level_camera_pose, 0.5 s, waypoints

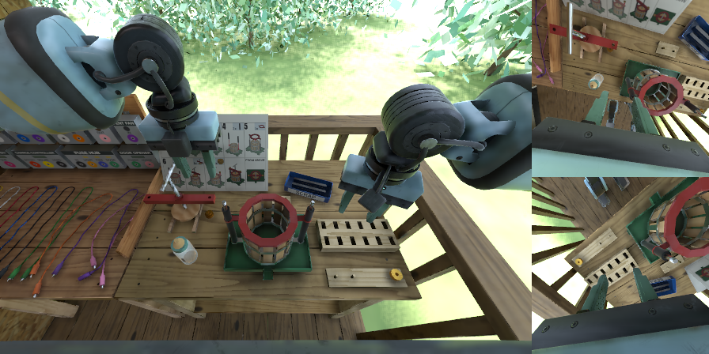R 188 339 208, 0 100 0, -92 0 40, 45. L -136 281 267, 1 100 0, 100 -1 0, 42. Base. Head 0 48. Camera 587, 0 75 67, 100 0 0
R547585302500600500408500540045 L466570317501600500600499500042 B500500500 E500500

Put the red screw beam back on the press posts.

R579612290500600500449500586045 L437580335501600500600499500042
